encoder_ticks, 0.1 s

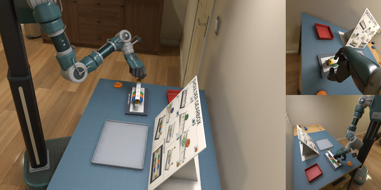R joints 13 9 -28 101 -24 -107 81, 488 -142 88, 0 0 -100, 45 -89 0, 18, tips 17 23 107, 17 70 108, 7 44 74, -10 41 64, -22 40 58. Torso joints 826. Base. Camera 85 -1275 801, 30 77 -57, 94 -32 7
2200,2146,1734,3196,1771,836,2974,18,17,23,107,17,70,108,7,44,74,-10,41,64,-22,40,58,826,0,0,2048

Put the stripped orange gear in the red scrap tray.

2150,2196,1670,3311,1802,865,2889,18,17,23,107,17,70,108,7,44,74,-10,41,66,-21,40,58,826,0,0,2048
